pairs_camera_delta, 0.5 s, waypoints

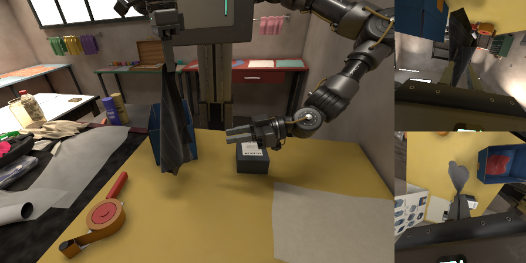R -69 -167 472, 8 83 55, -31 -50 81, 2. L 101 14 564, -95 18 25, -12 55 -82, 30. Base. Camera 1366, -8 -84 -54

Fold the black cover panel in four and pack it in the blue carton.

R: position x=+0 y=+1 z=+0 rotation rx=-0.1 ry=-0.3 rz=-0.1 grip=-2 | L: position x=+0 y=+1 z=+1 grip=-1 | base forward=+0 left=+0 turn_left=+0.0
